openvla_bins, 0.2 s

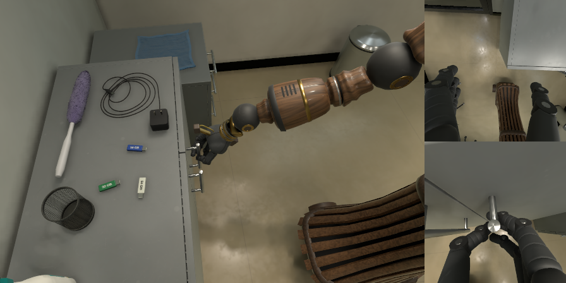R -42 41 859, -58 45 68, -8 -86 51, 5, tips 0 -11 144, 23 -6 141, 0 12 147, -23 -6 141. L -69 319 329, 0 51 86, -9 -86 51, 126, tips 0 76 145, 23 -74 147, 0 -74 147, -23 -74 147. Camera 1006, 0 -51 -86

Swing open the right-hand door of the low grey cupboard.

128 128 128 128 128 128 0 128 128 128 128 128 128 128 127 127 128 128 128 128 128 128 128 128 128 255 128 128 128 128 128 128 128 128 128 128 128 128
